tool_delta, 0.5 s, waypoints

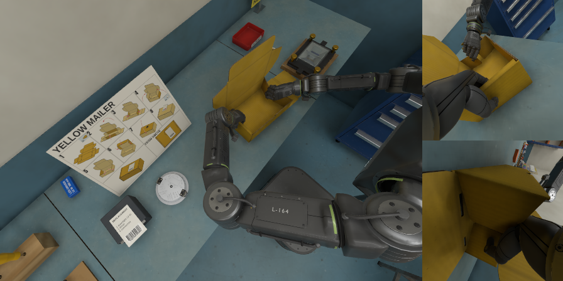R 233 752 550, -58 47 66, -75 0 -66, 0, tips 17 32 90, 16 44 93, 6 38 52, -9 36 47, -19 36 42. L 87 759 374, 0 100 1, -73 1 -68, 3, tips 14 -37 98, 19 -52 104, 4 -53 102, -10 -55 102, -23 -56 92. Base. Camera 800, -3 93 38, 100 3 0

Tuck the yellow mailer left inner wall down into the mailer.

R499502501499499500501t501523481i506477475m500500500r500500500l500500500 L502507516509500500497t504475484i498518493m500504498r500506498l500500500 B500500500
